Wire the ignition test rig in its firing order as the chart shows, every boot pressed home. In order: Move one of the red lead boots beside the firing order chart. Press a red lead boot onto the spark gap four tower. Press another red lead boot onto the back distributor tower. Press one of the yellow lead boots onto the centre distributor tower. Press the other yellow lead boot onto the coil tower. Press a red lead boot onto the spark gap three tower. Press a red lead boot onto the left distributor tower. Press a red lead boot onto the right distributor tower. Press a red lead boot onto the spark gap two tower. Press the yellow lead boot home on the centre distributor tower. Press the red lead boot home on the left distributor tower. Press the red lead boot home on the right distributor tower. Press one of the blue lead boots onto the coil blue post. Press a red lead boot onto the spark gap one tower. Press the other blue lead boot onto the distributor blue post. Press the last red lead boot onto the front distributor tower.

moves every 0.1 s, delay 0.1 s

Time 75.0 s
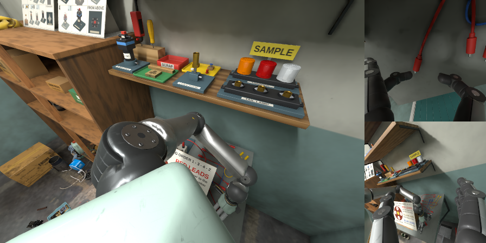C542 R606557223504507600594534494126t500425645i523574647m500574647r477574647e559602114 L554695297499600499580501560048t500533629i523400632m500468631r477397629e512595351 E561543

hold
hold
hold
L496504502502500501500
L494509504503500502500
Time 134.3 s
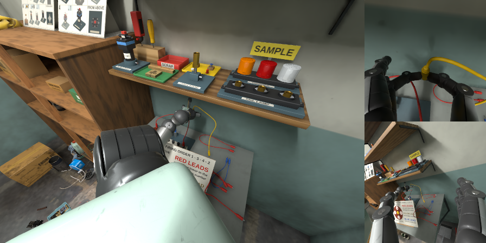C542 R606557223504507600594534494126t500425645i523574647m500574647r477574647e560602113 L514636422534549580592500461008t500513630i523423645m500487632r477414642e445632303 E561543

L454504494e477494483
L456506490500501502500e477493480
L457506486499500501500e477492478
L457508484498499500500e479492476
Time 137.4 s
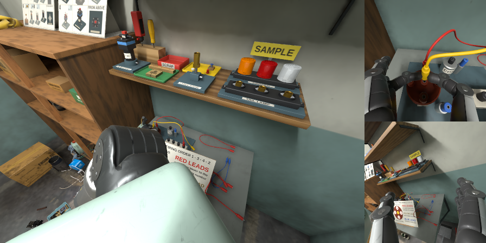C542 R606557224504507600594534494126t500425645i523574647m500574647r477574647e560602114 L449668419542546578588500453008t500513630i523422645m500487632r477414642e424622289 E561543

L499508499
L500505500
L500503500
L500503500
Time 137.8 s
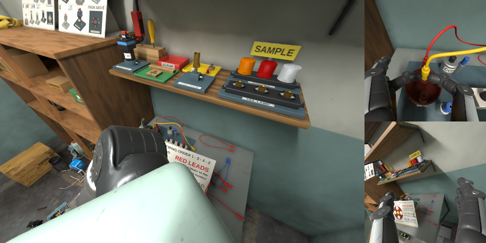C542 R606557224504507600594534494126t500425645i523574647m500574647r477574647e560602114 L449671419543544579588499453008t500513630i523422645m500487632r477414642e425623289 E561543

L500503500t500490494m500516490
L499504500t500488492m500519488
L499505500t500487491m500521486
L499506500t500485490m500523484
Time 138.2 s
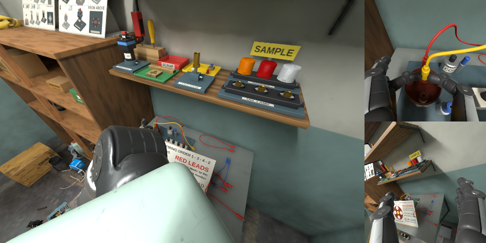C542 R606557224504507600594534494126t500425645i523574647m500574647r477574647e560602114 L449672419543544579588499453008t500513630i523422645m500487632r477414642e425623289 E561543

Lt500484489m500526482
Lt500482487m500528479
hold
hold
L499504500498500501500
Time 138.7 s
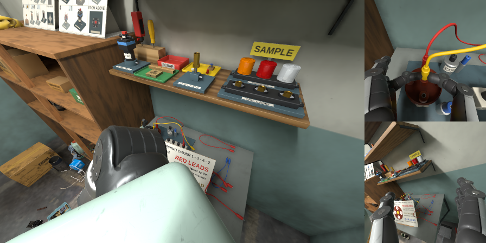C542 R606557224504507600594534494126t500425645i523574647m500574647r477574647e560602114 L449672419543544579588499453008t500513630i523422645m500487632r477414642e425623290 E561543

L499505500
L499508500498500501500
L499511500
L499514500
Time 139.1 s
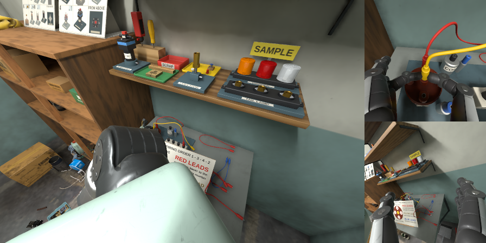C542 R606557224504507600594534494126t500425645i523574647m500574647r477574647e560602114 L449673420542545578588500453008t500513629i523422645m500487631r477414642e425623291 E561543

L499517500
L499514500
hold
hold
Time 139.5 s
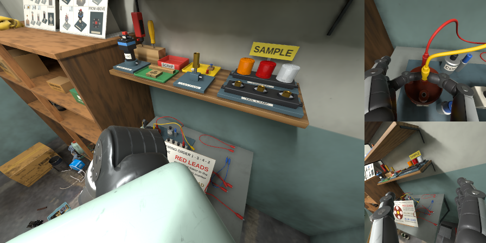C542 R606557224504507600594534494126t500425645i523574647m500574647r477574647e560602115 L449674420542545579588500452008t500513629i523422645m500487631r477414642e425623292 E561543

hold
L499508500
L499502500e496497498
L499501500499500499500
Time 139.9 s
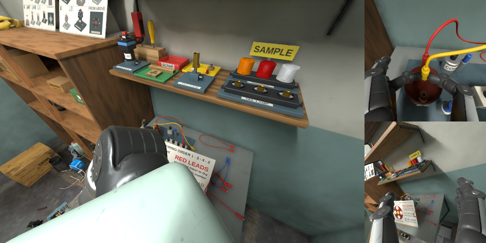C542 R606557224504507600594534494126t500425645i523574647m500574647r477574647e560602114 L449674420542546578588500453008t500513629i523422645m500487631r477414642e425623291 E561543

L499500500
hold
hold
L500498500t500484488m500526481
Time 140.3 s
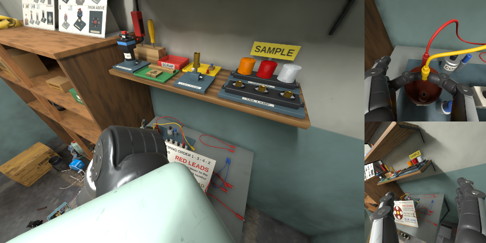C542 R606557224504507600594534494126t500425645i523574647m500574647r477574647e560602114 L449674419543546578588499453008t500513630i523422645m500487632r477414642e424623290 E561543

Lt500487491i500502501m500521486
L500497500t500490494i500503501m500516490r500499499
Lt500488492i500502500m500519488r500498499
Lt500487491i500500499m500521486
Lt500485490i500498499m500523484
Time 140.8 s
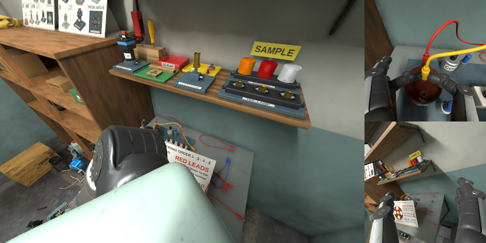C542 R606557224504507600594534494126t500425645i523574647m500574647r477574647e560602113 L449674419543546578588499453008t500513630i523425646m500487632r477415643e425623289 E561543

Lt500488492m500519488
L500498500t500496498i500500501m500507497r500501500
Lt500501500i500502501m500500501r500502501
Lm500499500
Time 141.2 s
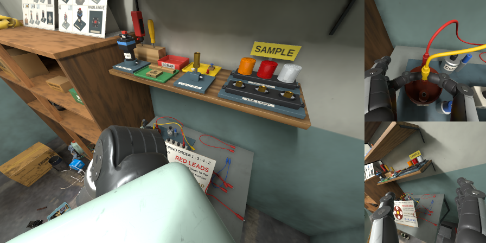C542 R606557224504507600594534494126t500425645i523574647m500574647r477574647e560602113 L449673419543546578588499453009t500513630i523423646m500487632r477417643e425623289 E561543

L500499500t500501500
Lt500501499m500499499
L499499500t500504499i500496498m500497499r500494497
L498499497t500507500i500488494m500494499r500490494
L496498492t500507499i500483491m500495499r500486490
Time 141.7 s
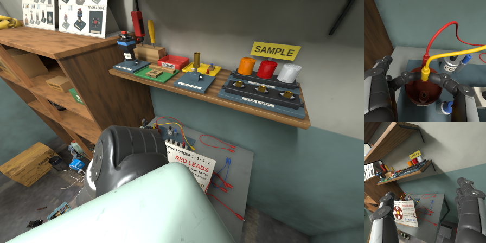C542 R606557224504507600594534494126t500425645i523574647m500574647r477574647e560602114 L449673419543545578588499453014t500516629i523423645m500484631r477416643e424622289 E561543

L493497485t500504500i500485492m500498500r500490493
L489494480t500501500i500487492r500489491
L485490476501502499500t500499500i500489492m500501500r500491493
L482484475502504497500i500491493r500493494
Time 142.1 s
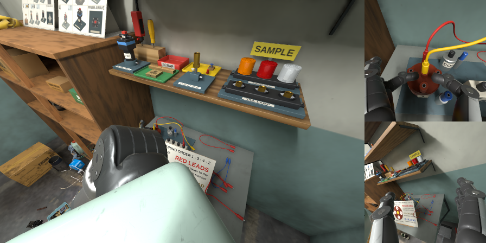C542 R606557224504507600594534494126t500425645i523574647m500574647r477574647e560602114 L445671412543546578588499452022t500521629i523405636m500481631r477403634e422621282 E561543

L480476475504506495500i500494495
L480468477506507493500
L481461482508507490500r500497498
L485455489510507489500i500499499
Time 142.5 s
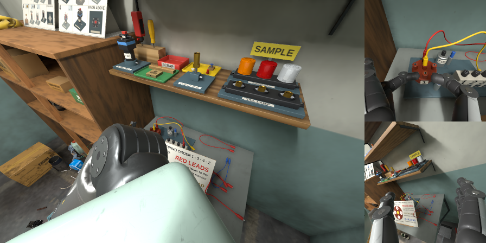C542 R606557224504507600594534494126t500425645i523574647m500574647r477574647e560602114 L437659402553536577583496445021t500520629i523398630m500482631r477400632e416615275 E561543

L492452497513505488500r500497498
L498452503514503488500
L505453508514500488500
L509454512514496488500
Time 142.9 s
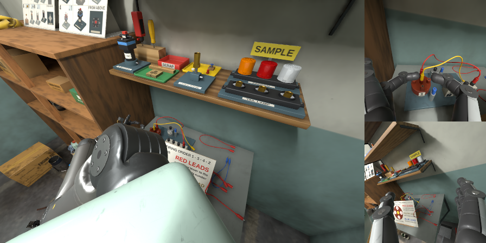C542 R606557224504507600594534494126t500425645i523574647m500574647r477574647e560602114 L435638401562512578579493439021t500520629i523398629m500482631r477397629e417615274 E561543

L512455516514492488500
L514457519513489488500
L514459523510484487500
L513462525508480486500
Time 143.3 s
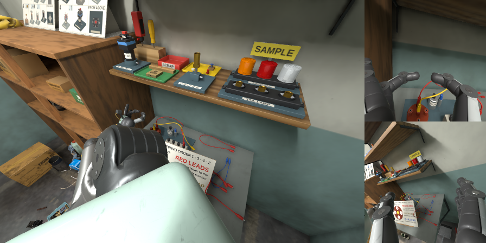C542 R606557224504507600594534494126t500425645i523574647m500574647r477574647e560602114 L440619409551487585585490448021t500520629i523397629m500482631r477398630e432627275 E561543

L510466525505478486500
L505471524502477486500
L500476522499476485500
L497480519497476484500
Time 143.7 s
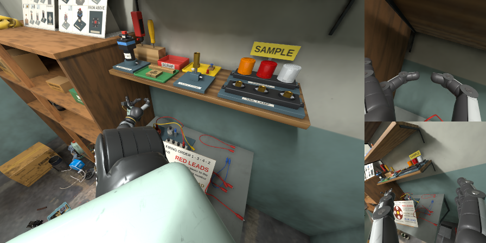C542 R606557224504507600594534494126t500425645i523574647m500574647r477574647e560602114 L442604419517474595593473476021t500520629i523397629m500482631r477398630e456638280 E561543

L494484516497477484500e557509522
L492488515496477484500e557504526
L493495513495477483500
L495499510495480484500
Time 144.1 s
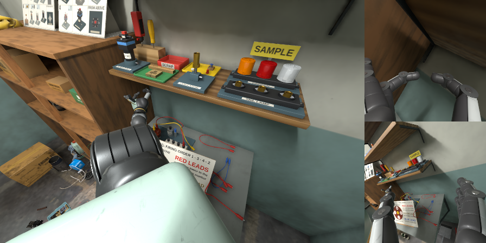C542 R606557224504507600594534494126t500425645i523574647m500574647r477574647e560602114 L438598426478480596587451509021t500520629i523397629m500482631r477398630e480640291 E561543

L498501506496487490500
hold
hold
hold
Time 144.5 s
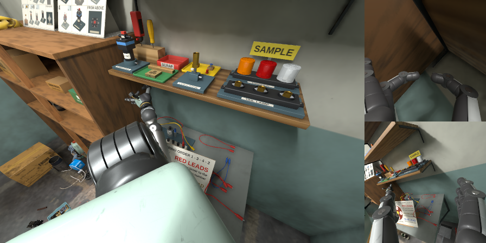C542 R606557223504507600594534494126t500425645i523574647m500574647r477574647e559602113 L437599428462488592577442524021t500520629i523397629m500482631r477398630e489638296 E561543

L498500500
hold
L500500501
L500501501
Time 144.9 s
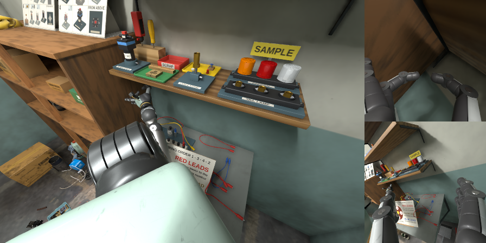C542 R606557224504507600594534494126t500425645i523574647m500574647r477574647e560602114 L437599428462488592577442525021t500520629i523397629m500482631r477398630e490638297 E561543

hold
hold
hold
hold
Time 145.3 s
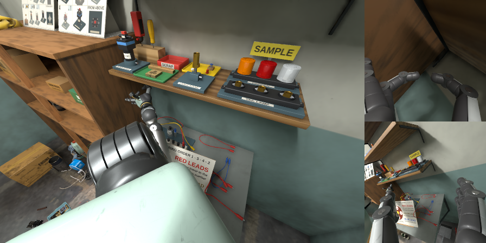C542 R606557223504507600594534494126t500425645i523574647m500574647r477574647e560602114 L437599428462488592577442525021t500520629i523397629m500482631r477398630e490638297 E561543

L503505502497491493500
L509511504494482488500
L521516503492478488500
L529521499489478491500
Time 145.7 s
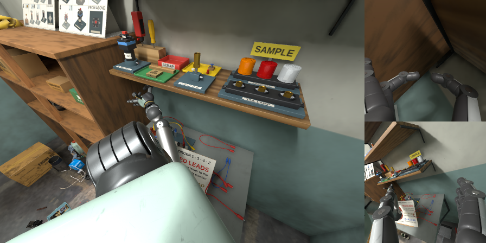C542 R606557224504507600594534494126t500425645i523574647m500574647r477574647e560602114 L440603429447497584566436539021t500520629i523397629m500482631r477398630e508632304 E561543

L535524492487479494500
L538525486485480497500
L540525483484483499500
L543526482483486500500
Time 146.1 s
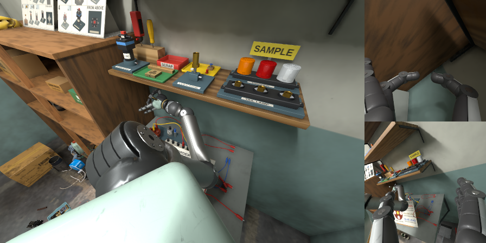C542 R606557223504507600594534494126t500425645i523574647m500574647r477574647e559602113 L454613425425516564546442568021t500520629i523397629m500482631r477398630e528618308 E561543

L543527481482488500500
L543526480482491500500
L542527480483493499500
L541527480484495499500
